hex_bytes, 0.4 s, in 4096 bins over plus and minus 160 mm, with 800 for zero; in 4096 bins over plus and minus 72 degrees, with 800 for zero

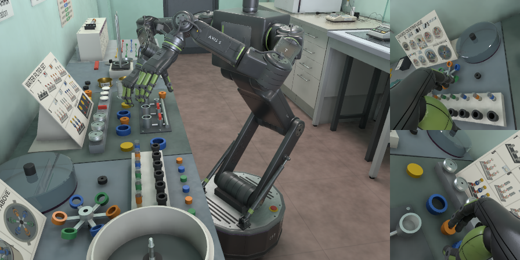R -249 533 1252, 0 100 -1, -71 0 -70, 30, tips 15 24 124, 24 69 125, 6 69 125, -10 40 66, -21 39 60. L -121 364 924, 0 100 0, 76 0 65, 96, tips 15 12 123, 21 -106 124, 4 -106 125, -13 -107 122, -28 -104 102. Base. Camera 1409, 0 47 88, 100 -1 0

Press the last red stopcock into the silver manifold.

4C29527BB8077FB572AE8800800800800800800800800800800800800800800800800800800800800800000800800800800800800800800800800800800800800800800800800
